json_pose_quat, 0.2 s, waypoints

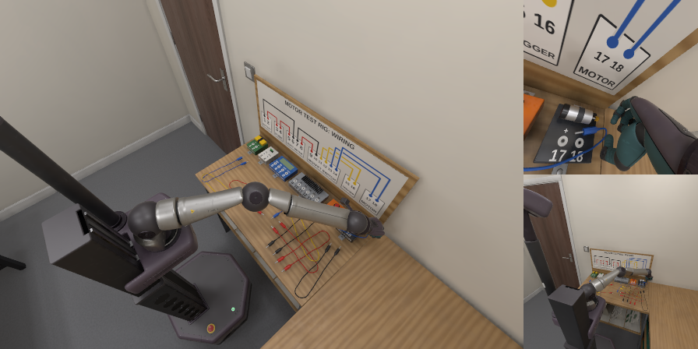R 712 -434 892, 0 0 -100, 94 -34 0, 10, tips 17 29 106, 18 65 108, 6 43 74, -10 40 66, -22 39 59. Base. Camera 174 -523 1862, 33 50 -80, 78 -62 -7
{"arm": {"position": [0.712, -0.434, 0.892], "rotation": [0.002, 0.818, 0.576, -0.001], "gripper": 0.010, "thumb": [0.017, 0.029, 0.106], "index": [0.018, 0.065, 0.108], "middle": [0.006, 0.043, 0.074], "ring": [-0.010, 0.040, 0.066], "little": [-0.022, 0.039, 0.059]}, "base": [0.000, 0.000, 0.000]}

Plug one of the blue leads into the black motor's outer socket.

{"arm": {"position": [0.714, -0.431, 0.885], "middle": [0.006, 0.043, 0.075], "little": [-0.021, 0.039, 0.059]}}
